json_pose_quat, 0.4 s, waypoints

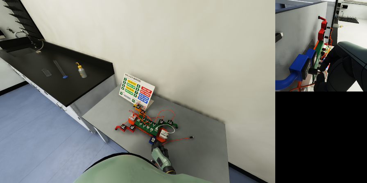R 226 -274 115, 53 -69 -49, 82 57 8, 1, tips 23 41 129, 24 68 131, 8 53 90, -14 49 79. Base. Head -24 44. Camera 105 -33 869, 66 -29 -69, -40 -92 0
{"arm": {"position": [0.226, -0.274, 0.115], "rotation": [0.463, 0.415, 0.756, -0.204], "gripper": 0.001, "thumb": [0.023, 0.041, 0.129], "index": [0.024, 0.068, 0.131], "middle": [0.008, 0.053, 0.090], "ring": [-0.014, 0.049, 0.079]}, "base": [0.000, 0.000, 0.000], "head": [-0.415, 0.767]}

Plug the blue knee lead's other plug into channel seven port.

{"arm": {"position": [0.226, -0.276, 0.105], "gripper": 0.000, "thumb": [0.022, 0.046, 0.129], "index": [0.026, 0.059, 0.130], "middle": [0.008, 0.053, 0.089]}, "base": [0.000, 0.000, -0.001], "head": [-0.405, 0.767]}
